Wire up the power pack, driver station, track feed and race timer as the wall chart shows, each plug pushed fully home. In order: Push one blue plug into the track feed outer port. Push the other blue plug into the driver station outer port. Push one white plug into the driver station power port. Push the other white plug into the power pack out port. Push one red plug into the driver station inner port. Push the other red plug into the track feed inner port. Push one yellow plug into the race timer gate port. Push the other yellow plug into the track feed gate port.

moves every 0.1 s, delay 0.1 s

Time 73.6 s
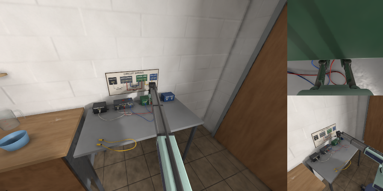C529 R522657493499600501596500529028e523603468

R488471461500494500500
R473477450500490500500
R461487445500486500500
R454495445500484500500
R450500445500484500500
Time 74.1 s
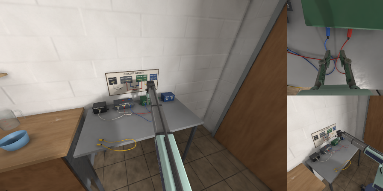C529 R513647475499600501591500541028e518595452

R450502444500484500500
R450502444499484500500
R450502444499484500500
R449501445499484500500
R449501444500484500500
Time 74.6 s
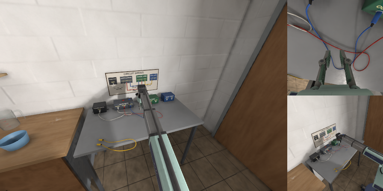C529 R492648451499600501579500561028e500596429

R450501444500483500500
R450501444500483500500
R450501445499484500500
R450501445499484501500
R450502445499484501500
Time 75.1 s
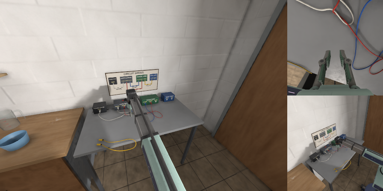C529 R471648427500600501562499579028e481596406

R450502444499483500500
R450502444500484500500
R450501445500484500500
R450501445500484501500
R450501445499483500500
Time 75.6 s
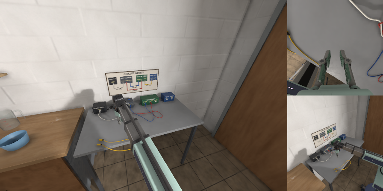C529 R449649403500600501541499591028e464597384

R450501444499483500500
R450501444499484500500
R450501444499484501500
R452501446499485501500
R454501450500485500500
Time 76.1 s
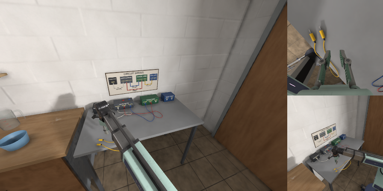C529 R428649379500600500518500598028e446598363

R462501458500487500500
R471501468500490500500
R483500480
R491500491
hold
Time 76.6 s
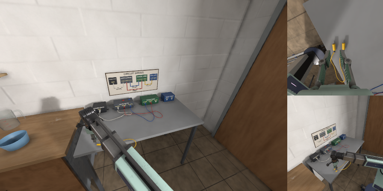C529 R415650364500600500502500600028e434598348

hold
R500500500
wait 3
R504511500500498500496
R508522499500496500494
R509531499500496500500
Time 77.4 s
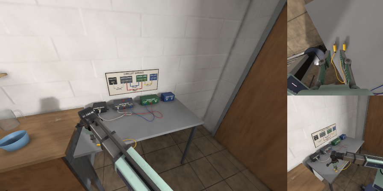C529 R414650363500600500502500600028e433599348

R507531499500497500500
R504527499
R502523499
R501514500
R500507500
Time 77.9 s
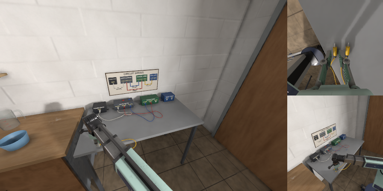C529 R417662363500600500498500600022e436609347

hold
hold
R500500500500500500478
hold
hold
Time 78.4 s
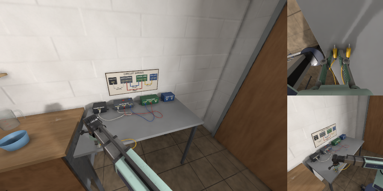C529 R417664363500600500498500600014e436611347

hold
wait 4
R500487500
R502473502
R512460510500502500500
R525457521500505500500
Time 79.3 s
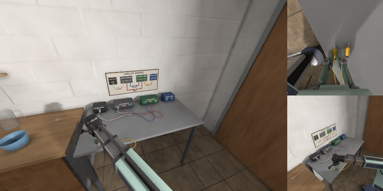C529 R417661363500600500498500600010e436608347

R539469532499509500500
R549483540500511500500
R554496544500513500500
R557500546500513500500
R557502546500513500500
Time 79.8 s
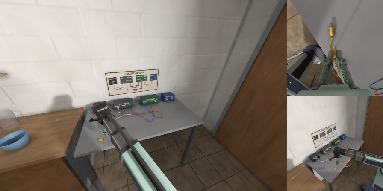C529 R433649376499600500510501599010e450598358

R557502547501513499500
R556502546501513499500
R556501546501513499500
R556501546501513500500
R556501546501513500500
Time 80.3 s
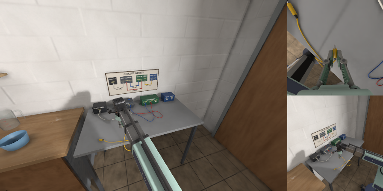C529 R457650396499600500529501596010e470598375

R556501546501513500500
R556501546500512500500
R557501547500512500500
R557501547500512499500
R556501546501513499500
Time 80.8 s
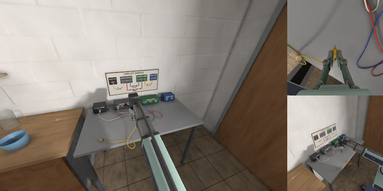C529 R481650416498600500546501589010e490598393

R556502546501513499500
R556502546501513500500
R557501546500513500500
R556501546500513500500
R556501546500513500500
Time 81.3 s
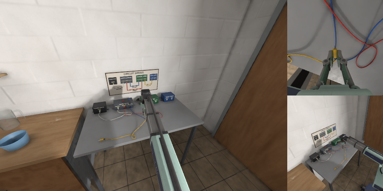C529 R505651436498600501563501578010e510599412

R556501546501513500500
R556501546501513499500
R556501546501513499500
R556501546500512499500
R557501546500513500500
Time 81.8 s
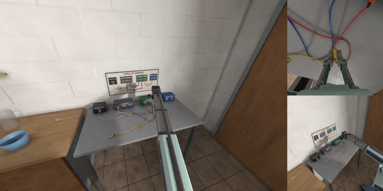C529 R528651456498600501576500565010e530599431

R557501546500513500500
R556501546501513500500
R556501546501512500500
R556501546501512500500
R556502546500513500500
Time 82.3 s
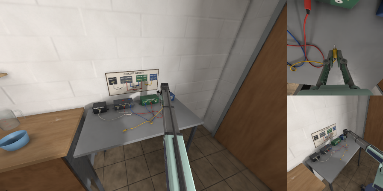C529 R550652474498600502586500551010e551599450

R553504546500513500500
R547506545500513500500
R535510543501510500500
R524513538
R511514530
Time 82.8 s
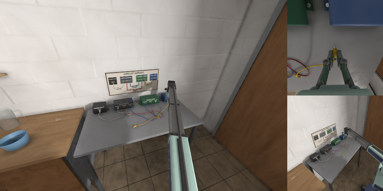C529 R574654496498600502595501532010e570600470

R503513522
R499509513
hold
hold
hold
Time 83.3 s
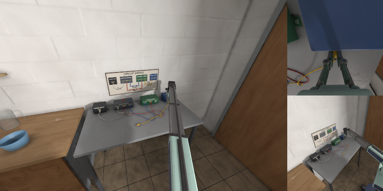C529 R576658505499600503595501530010e573604479

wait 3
R500499501500501500500
R500498503
R500497506500501499500
R500497507
R499498507
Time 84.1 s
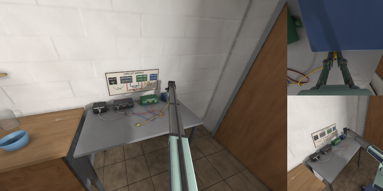C529 R576658506499600503596500530010e573604480

R499499507
R498499507
R498500507
R498499508
R498500509
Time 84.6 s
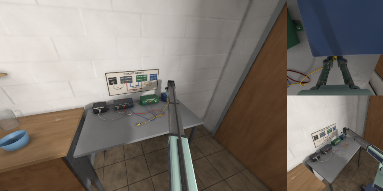C529 R576657508500600502596500529010e572603483

R498500509
R497500510
R497500511
hold
hold
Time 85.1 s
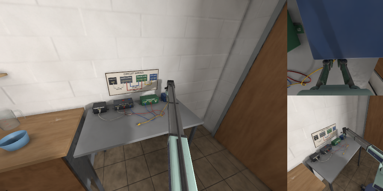C529 R575657510500600502596500530010e571603485

R499500504
R500500502
R501500500
R501500498
hold
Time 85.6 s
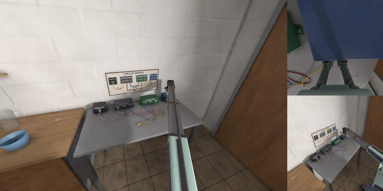C529 R575657510500600502596500529010e571603485

hold
R500499498500500500517
hold
hold
hold
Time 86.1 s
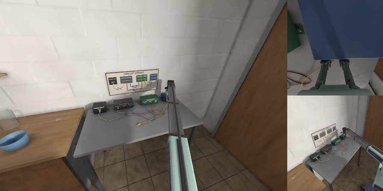C529 R575657510500600503596500529027e571603484

R501498498
R503488492
R502478483500499500500
R492472469500492500500
R479474458499484500500
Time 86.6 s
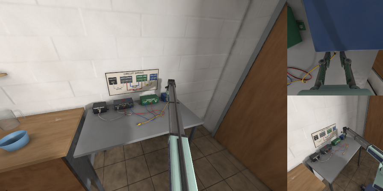C529 R576653507500600503595500530028e572600482

R463483450499475500500
R454493448499469500500
R449500447500466500500
R447501448500465499500
R447502448500465499500
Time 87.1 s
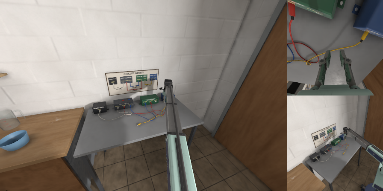C529 R559647485499600502576500565028e559595462

R446502448499465499500
R447503448499465500500
R446502448499465500500
R446502448499465500500
R447502448499465500500
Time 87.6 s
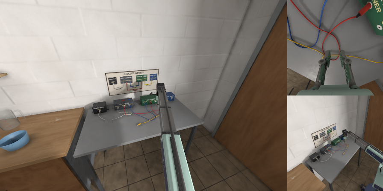C529 R537648463499600501534499594028e539596440

R447502448499465500500
R447502448500465500500
R446502448500465500500
R447502448500466500500
R447502448499466500500
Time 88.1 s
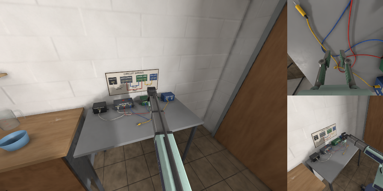C529 R514649440500600501482499598028e519597418

R448502449499466500500
R450502451499467500500
R455502456499471500500
R465501466499477500500
R476501477500485500500
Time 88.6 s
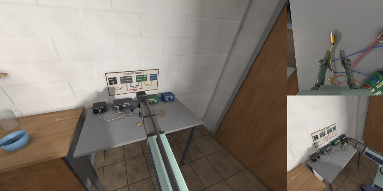C529 R495650421500600500442500581028e500598398

R488500489500492500500
hold
R499500499
hold
hold
hold
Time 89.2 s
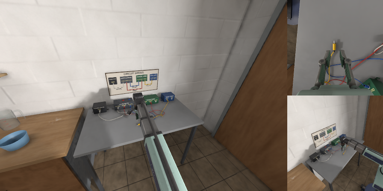C529 R489650415501600500431501573028e495599392

hold
R502511500500503501496
R504522500500505501494
R505530500500506501500
R504530500
R502526500
R501522500500501500500
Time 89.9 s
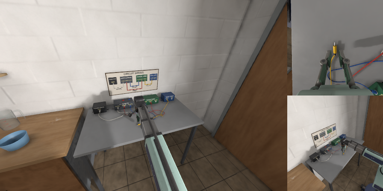C529 R490658415500600500435500576022e497606392

R500514501
hold
hold
hold
R500500499500500500478
hold
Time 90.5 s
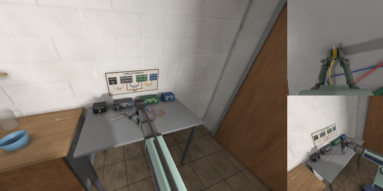C529 R490664415500600500436500577022e497611392

hold
hold
hold
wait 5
R501487501
R502473502500501500500
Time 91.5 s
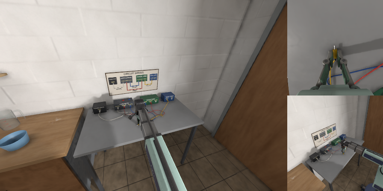C529 R490664415500600500436500577010e497611391

R507461509500505500500
R513460517500511500500
R520470527500521500500
R525483534500528500500
R529494539500533501500
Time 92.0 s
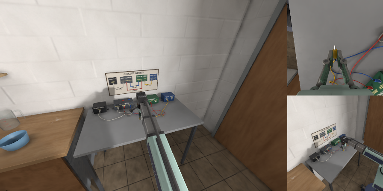C529 R495650421499600500449500586010e500599396

R531500542500535501500
R532501543500535501500
R532502544500535500500
R533502544500535500500
R533502544501535500500
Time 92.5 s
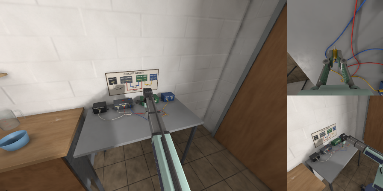C529 R508650439498600500498500600010e511598413

R533502544501535500500
R533502544501535500500
R532502544500535500500
R533502543500535501500
R532502543500535501500
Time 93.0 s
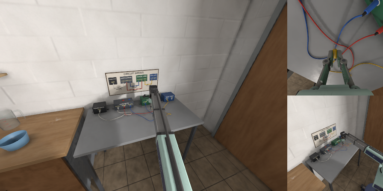C529 R522651458498600501548500588010e523598431

R533502543500535500500
R531502543500535500500
R530503542501535500500
R526504539501534500500
R521506536501531500500
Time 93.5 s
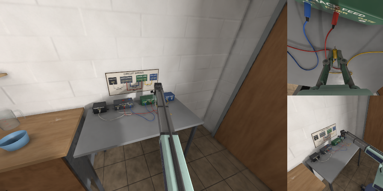C529 R535652477498600503585500552010e535599449

R515509534500521500500
R509513533500512500500
R504514528
R500513522
R499508513
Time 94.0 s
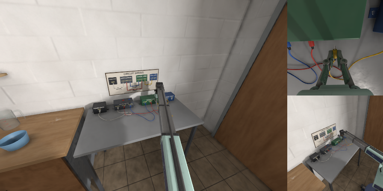C529 R540656491499600503596500529010e540602463

hold
hold
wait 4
R500500501
R500500504
R500499506
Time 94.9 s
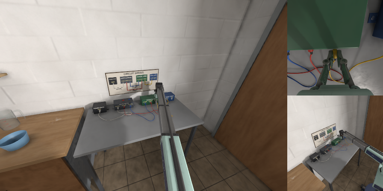C529 R540658493499600503596500530010e540604466

R499499507
R498499507
R498500506
R498500507
R498500507
